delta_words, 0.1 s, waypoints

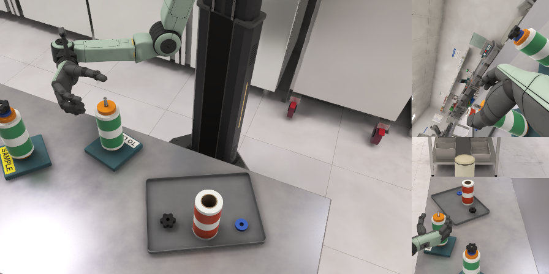R -283 687 797, 87 -12 -48, -47 10 -87, 85, tips 19 5 149, 27 108 150, 6 109 150, -16 109 145. Camera 917, 5 73 68, 100 -7 0

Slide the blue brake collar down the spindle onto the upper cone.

R left 1 up 2 away 1 tipaway 0 open 1t500500500i500500500m500501500r500500500
